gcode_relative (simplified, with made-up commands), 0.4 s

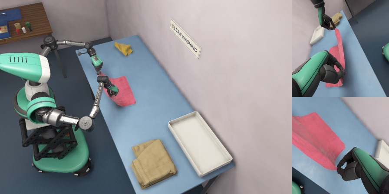R 534 -141 980, -28 -4 -96, 95 11 -28, 0, tips 14 43 122, 17 54 124, 7 45 63, -10 43 56, -22 42 51. L 519 168 980, 0 0 -100, -22 98 0, 0, tips 16 -42 123, 16 -55 124, 6 -45 63, -10 -43 56, -22 -42 51. Base. Camera 281 -1250 2320, 29 57 -77, 90 -43 2

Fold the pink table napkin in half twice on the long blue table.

T1 G91 G1 X11.3 Y-0.6 Z53.7 A0.0 B-3.0 C-1.1 S0.1
T2 G91 G1 X15.5 Y-0.7 Z53.7 A0.0 B0.0 C-0.5 S0.0
